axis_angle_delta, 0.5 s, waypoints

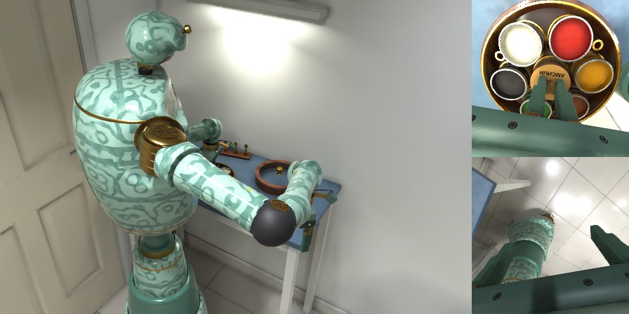R 385 -279 224, 0 0 -100, 0 -100 0, 110. L 265 297 64, 1 1 -100, -62 -78 -1, 13. Base. Camera -41 -1045 1051, 24 80 -55, 96 -28 3

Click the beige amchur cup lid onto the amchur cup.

right position: 0.1 0.1 0.0; rotation: -0.80 0.59 0.08 0.1
left position: -0.1 0.1 0.4; rotation: 0.40 0.91 0.14 0.3; gripper: 0.0
base: 0.0 0.0 0.0
